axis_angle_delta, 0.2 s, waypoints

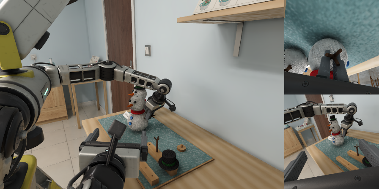R 285 -179 270, 41 91 -7, 91 -41 -5, 110. L 529 198 105, -21 41 -89, -88 -47 0, 7. Base. Camera 205 -544 498, 35 89 -31, 93 -37 -2

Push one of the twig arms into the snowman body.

right position: 0.0 0.0 0.0
left position: -0.1 0.2 -0.1; gripper: 0.0
base: 0.0 0.0 0.0
